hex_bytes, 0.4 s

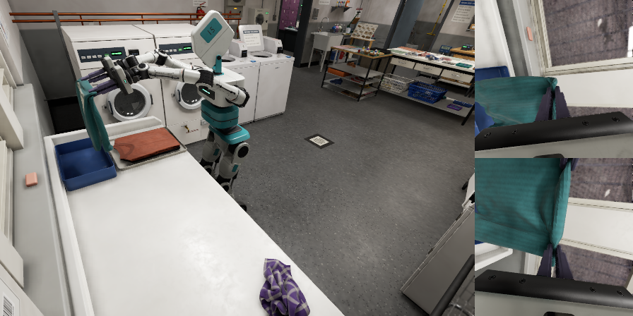R -754 444 1265, -78 26 -57, -21 -96 -16, 9. L -642 444 1111, -78 27 -57, -21 -96 -16, 8. Base. Camera 1731, 3 57 82, 100 -6 0

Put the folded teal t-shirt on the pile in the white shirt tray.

80872398976B803800F4780771C98477680080EF26800800800
